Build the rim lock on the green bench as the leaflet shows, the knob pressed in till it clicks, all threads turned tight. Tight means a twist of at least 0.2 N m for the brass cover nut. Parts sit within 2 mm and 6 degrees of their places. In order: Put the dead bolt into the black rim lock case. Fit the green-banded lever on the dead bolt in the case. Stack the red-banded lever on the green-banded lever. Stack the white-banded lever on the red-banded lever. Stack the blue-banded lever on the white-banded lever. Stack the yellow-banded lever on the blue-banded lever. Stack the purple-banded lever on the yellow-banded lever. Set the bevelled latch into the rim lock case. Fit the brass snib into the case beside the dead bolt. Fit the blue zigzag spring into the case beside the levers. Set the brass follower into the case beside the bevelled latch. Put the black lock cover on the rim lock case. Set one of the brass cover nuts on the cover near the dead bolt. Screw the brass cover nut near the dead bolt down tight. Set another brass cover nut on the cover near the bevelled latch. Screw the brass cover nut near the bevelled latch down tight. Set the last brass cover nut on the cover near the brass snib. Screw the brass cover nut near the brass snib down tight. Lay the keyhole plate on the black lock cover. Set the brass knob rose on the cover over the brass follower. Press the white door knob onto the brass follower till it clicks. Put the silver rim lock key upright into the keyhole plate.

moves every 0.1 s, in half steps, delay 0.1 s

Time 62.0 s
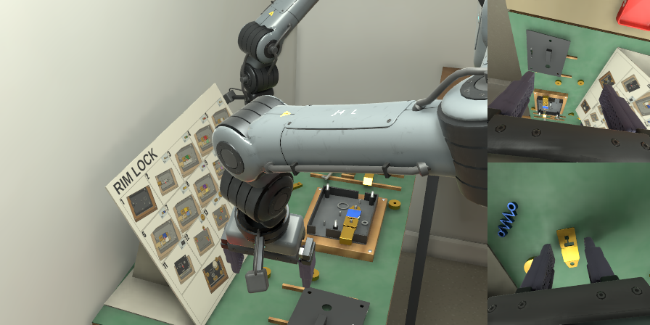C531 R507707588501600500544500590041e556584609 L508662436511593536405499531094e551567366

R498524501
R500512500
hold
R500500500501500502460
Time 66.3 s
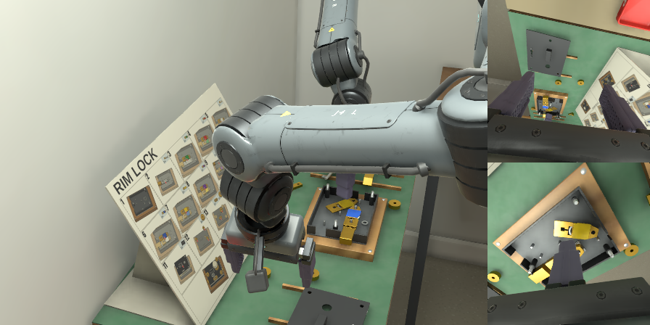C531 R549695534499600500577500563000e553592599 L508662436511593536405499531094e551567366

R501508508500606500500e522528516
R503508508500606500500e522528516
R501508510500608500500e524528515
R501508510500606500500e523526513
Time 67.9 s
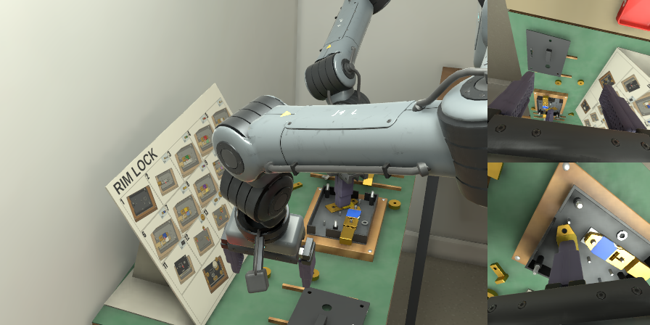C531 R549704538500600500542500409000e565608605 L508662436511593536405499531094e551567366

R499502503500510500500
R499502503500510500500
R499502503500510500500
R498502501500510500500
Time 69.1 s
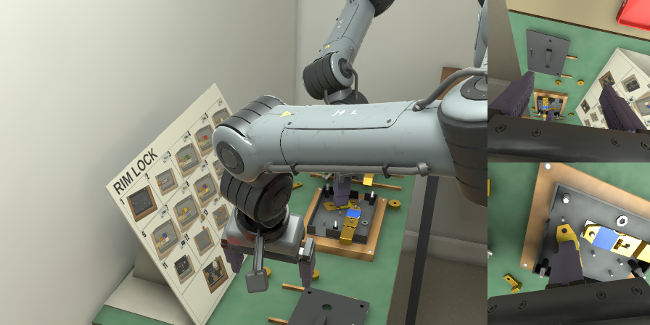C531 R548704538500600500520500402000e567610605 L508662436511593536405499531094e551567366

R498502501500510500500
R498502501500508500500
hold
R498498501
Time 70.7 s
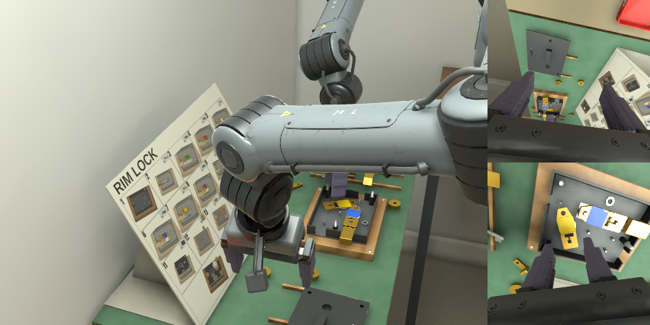C531 R545694538500600500515500401042e560600605 L508662436511593536405499531094e551567366

R497522497500504500500
R497524499500502500500
R497526499500502500500
R500528500
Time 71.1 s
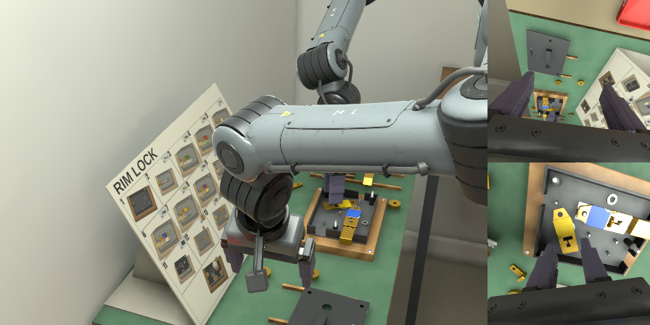C531 R544699537500600500511500401035e561603604 L508662436511593536405499531094e551567366

R500526500
R500522500
R500514500
R500504500
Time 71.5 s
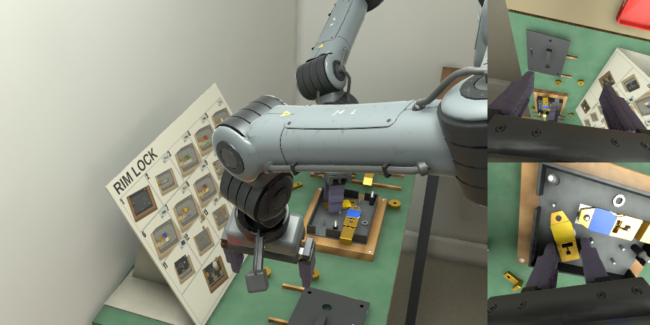C531 R544705537500600500511500401035e562606603 L508662436511593536405499531094e551567366

hold
R500500500500500500465
R500500500
hold
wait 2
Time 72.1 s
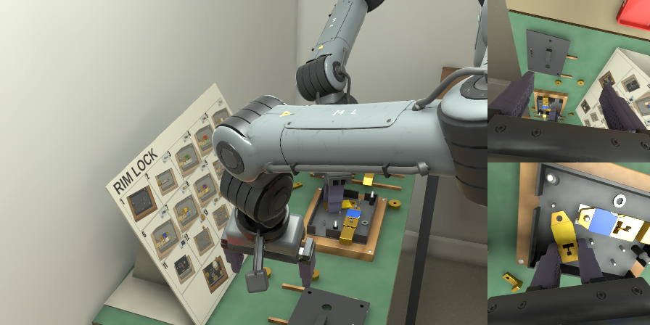C531 R544705537500600500511500401026e562606603 L508662436511593536405499531094e551567366

hold
hold
hold
R500474500 L514500523509514503460
R500448500 L530500551523532507460
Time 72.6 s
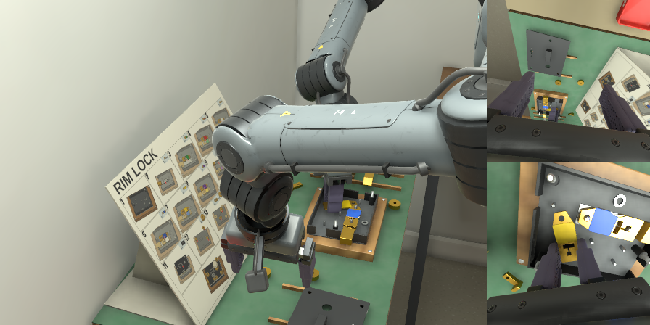C531 R544704537500600500511500401026e562606603 L508662436511592537405498532094e551567366

R499426503e476450510 L545500578537546515460
R500412500e460420507 L557500597547556522500
R500406500500500500500e466420507 L564498605551560527500
R502408499496500501500e488436521 L564496605555558532463
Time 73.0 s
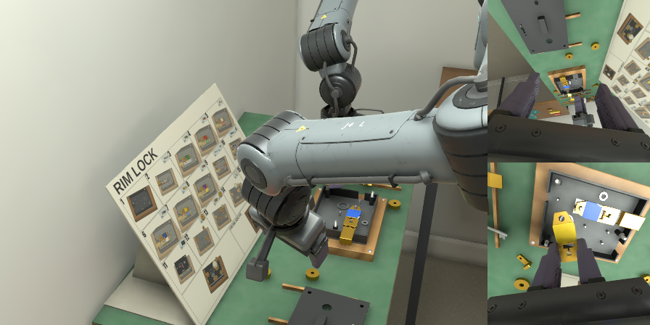C531 R544687537499600500511500401026e557595605 L519662455518580557425473561073e551568366

R506414494473498507500e540462569 L564496603557552538500
R512426485448496515500e600490617 L563498601557546540500
R518452485435496521500e649514632 L558498592552538537500
R516478484432496525500e674530613 L549496578545530534500
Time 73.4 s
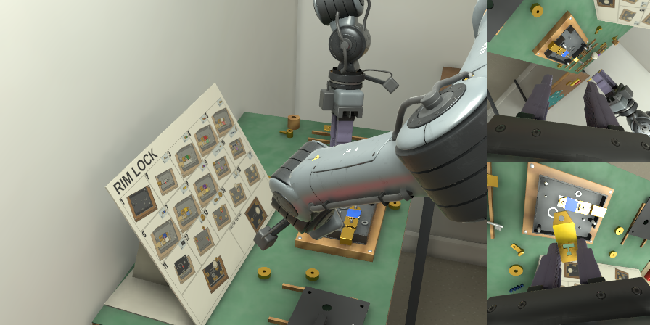C531 R546669535492596474514475404026e566586619 L533661478525557578465430562043e545572369

R515488480427496526500e685532586 L547496571543526534500
R517486482418498532500e681528558 L550496580549526541500
R519482487409498537500e653528529 L556496591556524549500
R520480496408500539500e602534504 L559496596559520552500
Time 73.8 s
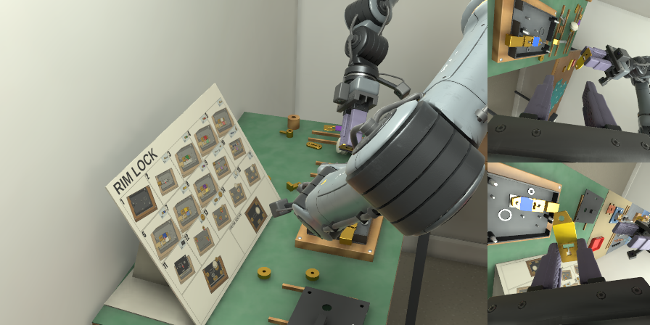C531 R550665531477562425526430434026e603592639 L544660495529534589501406535043e536581376

R521480499411502538500e554548486 L559498594560514554500
R520486502434502528500 L555502589557508551500
R513492502459500518500 L548512575549504545500
R507498502480500509500 L527524544528502527500
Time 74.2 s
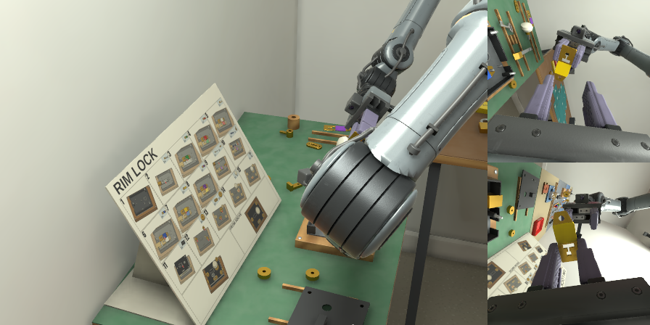C531 R554661530469506405545413480026e618601637 L557660516531505595540409492043e527600392

L509530514509500508500
L500520500
L499508498
hold
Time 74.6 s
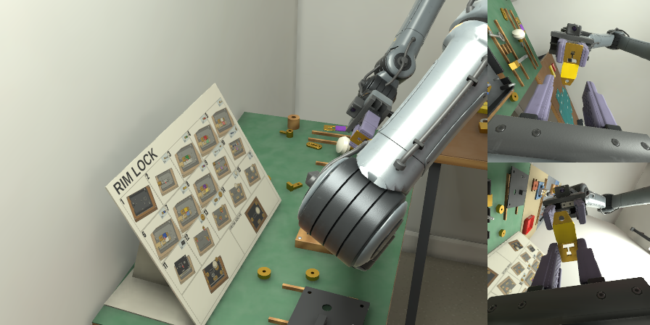C531 R555661530469500405547413485026e618604636 L559665519531499595547413484043e528609399

L500500500
L501500504
L505500515
L509500528
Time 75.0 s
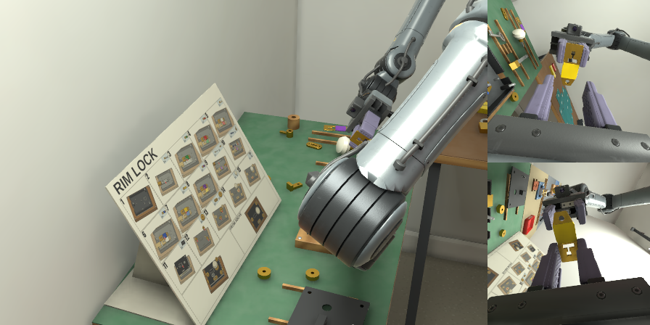C531 R555661530469500405547413485026e618604636 L559665520531499595547413484043e528609399

L512498536
L509498535
L507500527e493510523
L506500519e494506519
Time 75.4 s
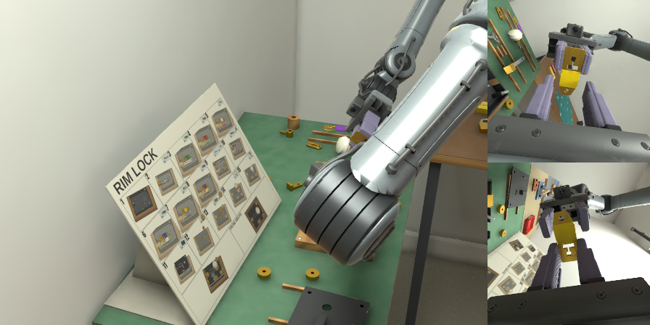C531 R555661530469500405547413485026e618604636 L561665527531499595547413484043e527613404

L504500511
hold
hold
L499500498500498500460
L500500500500500500460
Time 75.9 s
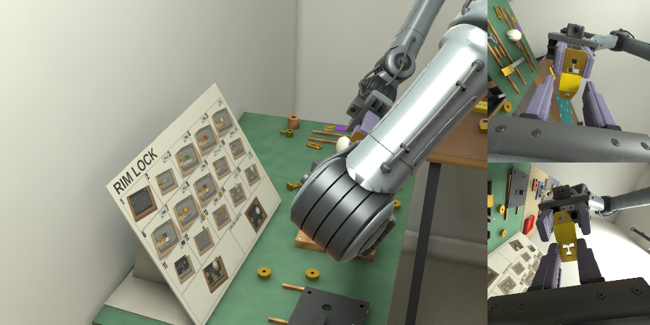C531 R555661530469500405547413485026e618604636 L562665529531499595547413484043e526614407

L500500500500500500460
hold
hold
L500500500500500500464
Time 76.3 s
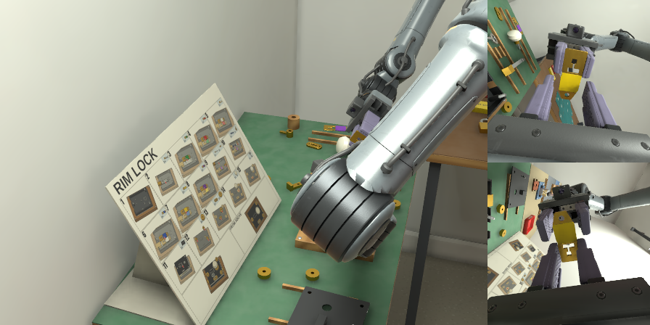C531 R555661530469500405547413485026e618604636 L562665529530499595547413484036e526614407

hold
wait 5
R500500500500500500510
hold
hold
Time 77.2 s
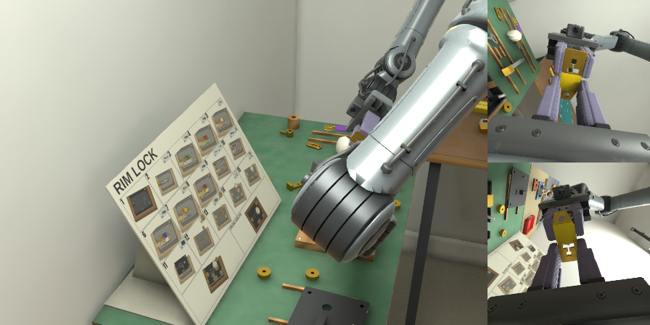C531 R555661530469500405547413484026e618604636 L562665529530499595547413484026e526614407

hold
hold
hold
R504500513
R512500536
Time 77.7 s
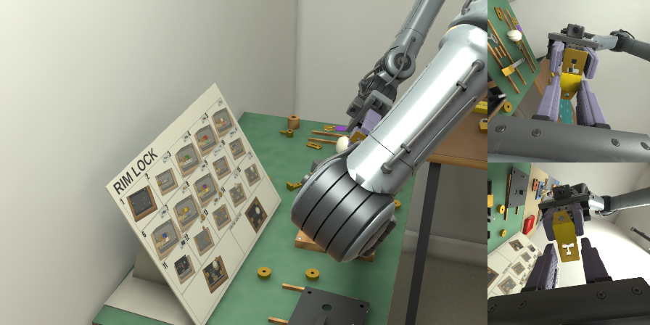C531 R555661531469500405547413485036e618604636 L562665529530499595547413485026e526614407

R520502565504500499500 L501506502489500493500
R525506593509500495500 L497516505468498479500
R519512609522500489509 L494526506445492461500
R511522614535502480500 L492538507425484447500
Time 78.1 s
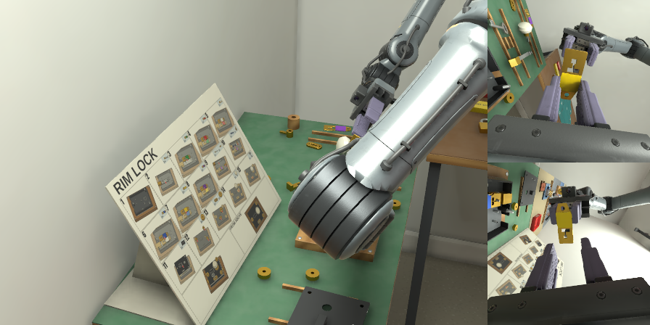C531 R559662547469506405544413479036e624596640 L561668530529512595536407501026e525612406

R504526613544502473500 L491542505416476444500e468472517
R499528610549504469500 L490542501417466447500e463476535
R497528606551506470500 L487538500422458454500e467486547
R497528600548506474500 L489534499430454462500e473500558
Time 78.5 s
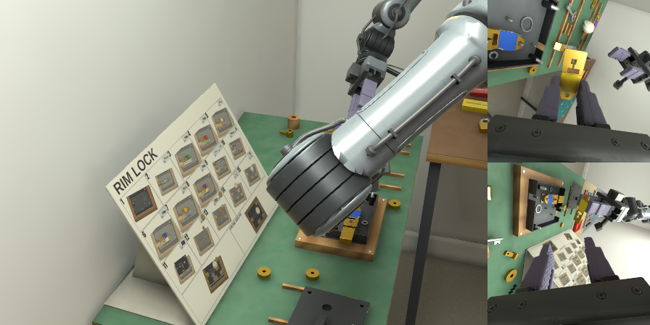C531 R560668572471544415526418449045e633581644 L559677531524556579490420559026e520607409

R498526595544506475500 L491532499434452467500e471504573
R499522593544506475500 L491530497438450472500e471502592
R499520591543506477500 L489528497441446482500
R498522589541508478500 L491528497442444485500
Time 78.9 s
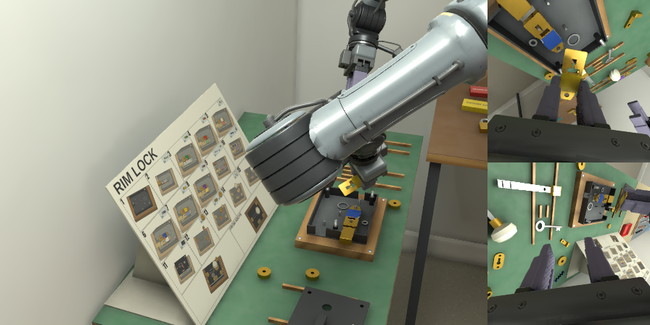C531 R559673594479575437508437423045e635575644 L557684530516584552449461577026e513607425

R499520591544510479500 L491528497446440489500
R498520595546510480500 L490528495446436495500e507506635
R499520599548510480500 L494528494447438499500e512494639
R500520608550512479500 L494534496454444502500e513476628
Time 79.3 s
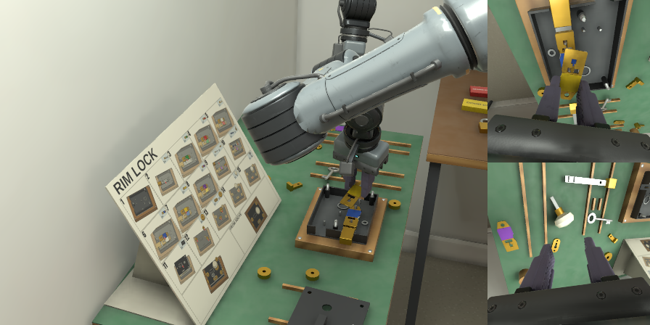C531 R560677615489594467494466406045e632574645 L555689529505598519416493554026e512609451

R497516600549512482500 L494540496468458504500e512468599
R499512572535508486500 L497540497484480503500e508480556
R501510540520504491500 L499532498e506498519
R501506515509502497500 L503518497
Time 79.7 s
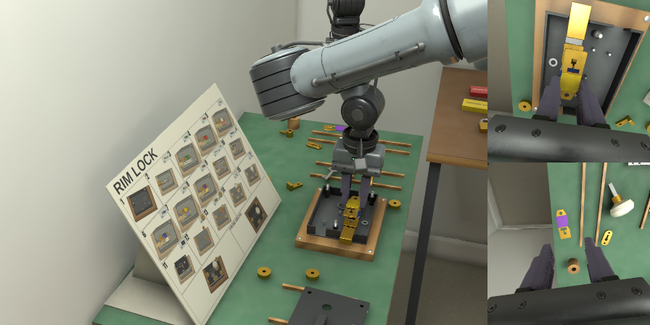C531 R559680634499600497484497401045e625576645 L554698529499600500405499532026e515604472

hold
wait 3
L500500500
L500502500
L500506500498500501500
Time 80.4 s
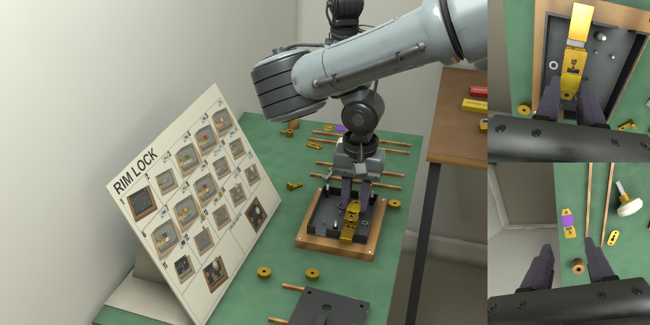C531 R559681635500600500484500401045e623576645 L554699529500600501405500532026e515604472

L500508500
L502506499
L500504500
L500504500
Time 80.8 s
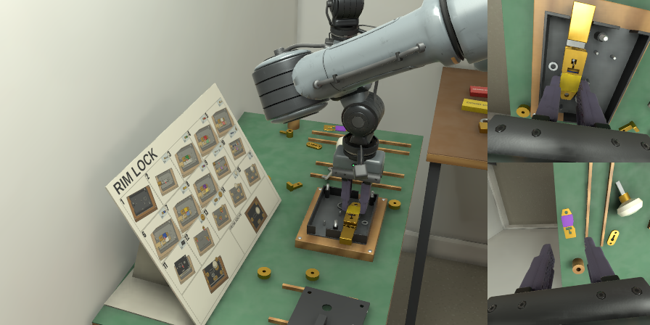C531 R559681635500600500484500401045e623576645 L554700529500600500405500532026e516605472

L500506500
L500508500
hold
hold
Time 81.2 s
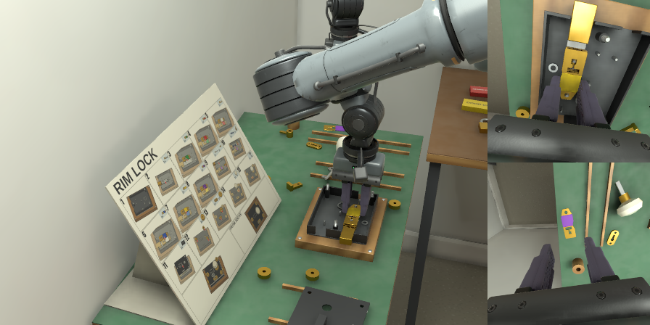C531 R559681635500600500484500401045e623576645 L554702529500600500405500532026e516606472

L500502500500500500510
L500502500500500500505
hold
hold
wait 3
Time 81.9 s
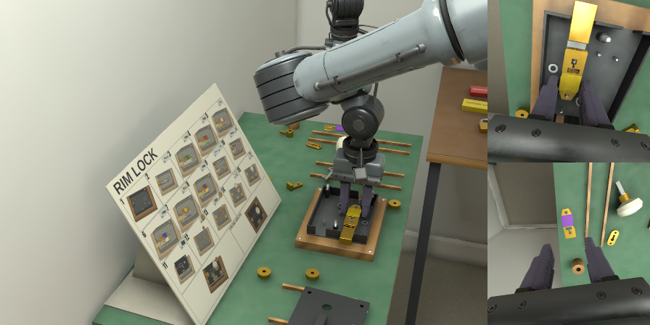C531 R559681635500600500484500401045e623576645 L554702529500600500405500532031e516606472

hold
R498508501 L498490501
R492528503 L498470501e487468511
R488552502 L499446498e475438521
R484574503e460528494 L499426496e471412527
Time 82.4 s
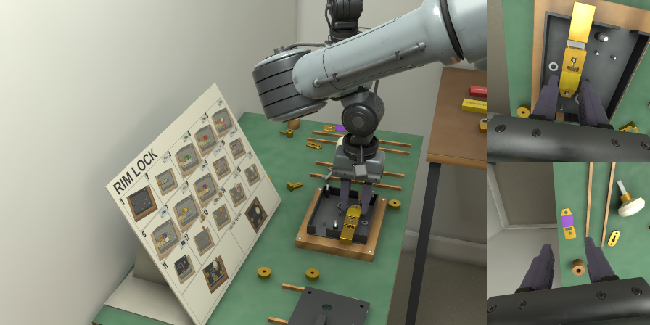C531 R559683635500600500484500401045e622578645 L554699529500600500405500532031e515603473

R488578502e460530492 L495422478500500500509e470410510
R492556501 L485436448e465430470
R499534498 L475458420499502498500e463454432
L470480403e467476408
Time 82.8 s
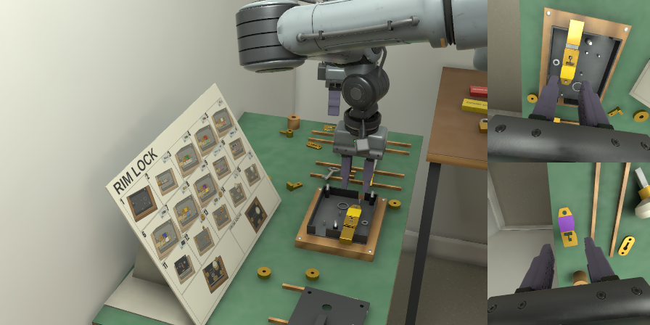C531 R556698636500600500484500401045e614584643 L552683523499600500405499532032e508585473

L465496396500502500500e474486395
L467502393500504500500
L467500393
R500500500 L467500395498502501500
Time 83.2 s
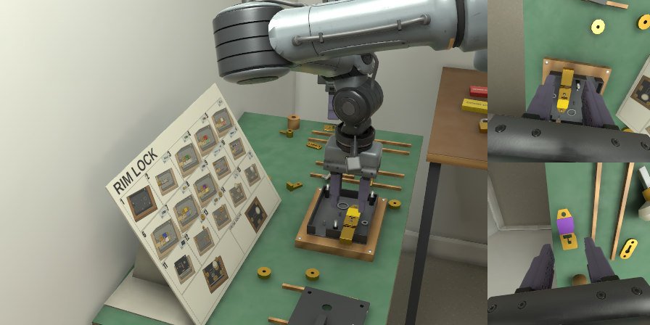C531 R556700636500600500484500401045e614584643 L545681500500600500406500535040e501581450

L467500393498502501500
L467500395500504500500e521474367
L467500395e538480361
L467502401500502500500e556494357
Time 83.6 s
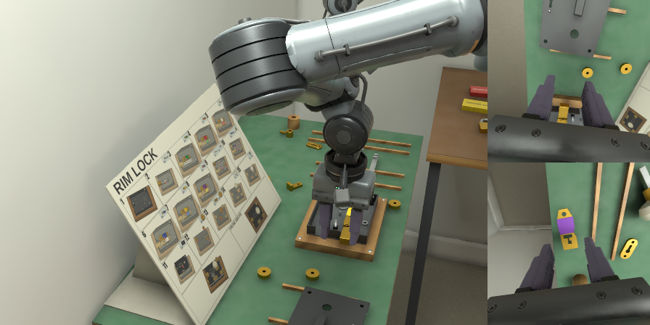C531 R556700636500600500484500401045e614584643 L538681477500600500407500537040e503576421

L474502414e560494381
L482500441500502500500e548494421
L489500466e533500453
Le515504480
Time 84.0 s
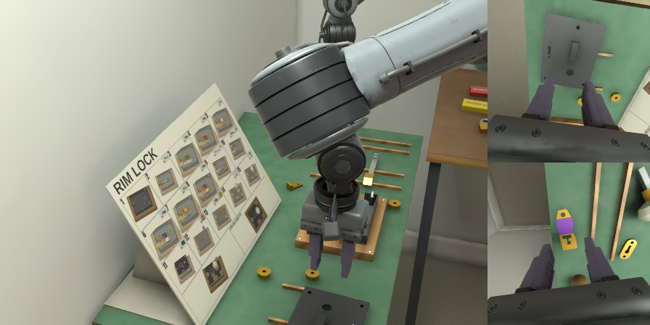C531 R556700635500600500484500401045e614584643 L532681458500600501407500538040e515575396

L499500496
R500500500
hold
hold
